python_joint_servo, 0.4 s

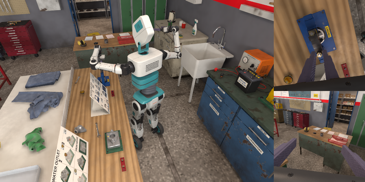R joints 9 66 66 119 -95 89 9, 390 -495 564, 98 8 -19, 7 -100 -6, 128. L joints 92 41 -84 78 -90 98 1, 545 264 220, 0 0 -100, -59 -81 0, 20. Torso joints 401. Base. Camera -1095 954 1235, 63 -46 -62, -61 -79 -2
right.servo_j([0.161, 1.156, 1.160, 2.074, -1.651, 1.554, 0.165])
right.gripper.move(0.128)
left.servo_j([1.613, 0.709, -1.465, 1.360, -1.566, 1.712, 0.021])
left.gripper.move(0.020)
torso.move(0.401)
base.move(0.000, 0.000, 0.000)

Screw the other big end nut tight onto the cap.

right.servo_j([0.161, 1.155, 1.160, 2.075, -1.651, 1.554, 0.165])
left.servo_j([1.604, 0.716, -1.450, 1.372, -1.574, 1.709, 0.966])
